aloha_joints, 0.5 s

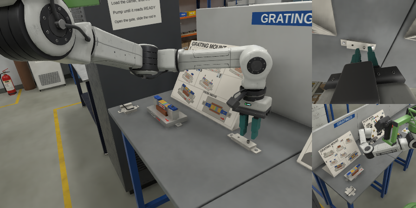R joints -52 66 87 86 -66 -91 -63, 827 38 52, -1 0 -100, 49 -87 0, 24. Torso joints 485. Base. Camera 425 -443 447, 21 88 -42, 95 -28 -11
[-0.903, 1.152, 1.521, 1.497, -1.153, -1.593, -1.091, 0.25, 0.485, 0.000, 0.000, 0.000]

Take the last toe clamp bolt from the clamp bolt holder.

[-0.911, 1.119, 1.536, 1.481, -1.123, -1.560, -1.084, 0.25, 0.485, 0.000, 0.000, 0.000]
